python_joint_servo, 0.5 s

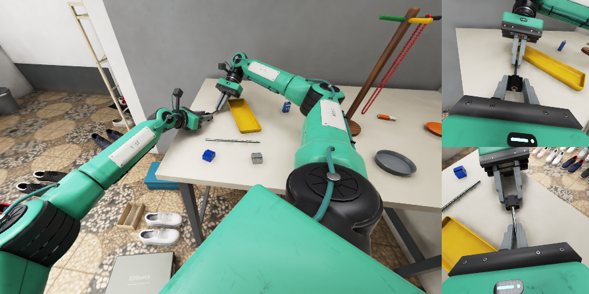R joints 77 75 -71 69 -51 98 -93, 558 -553 20, -1 69 -72, 100 2 1, 7. L joints 77 -23 -83 51 -70 27 -40, 556 -468 22, 1 -94 -34, -100 0 -1, 33. Torso joints 407. Camera 110 -65 403, 49 -54 -69, -74 -67 0
right.servo_j([1.348, 1.306, -1.247, 1.203, -0.897, 1.713, -1.617])
right.gripper.move(0.007)
left.servo_j([1.344, -0.393, -1.442, 0.894, -1.221, 0.472, -0.705])
left.gripper.move(0.033)
torso.move(0.407)

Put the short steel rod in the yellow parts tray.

right.servo_j([1.359, 1.278, -1.235, 1.054, -0.929, 1.798, -1.703])
right.gripper.move(0.000)
left.servo_j([1.345, -0.393, -1.443, 0.893, -1.221, 0.473, -0.703])
left.gripper.move(0.000)
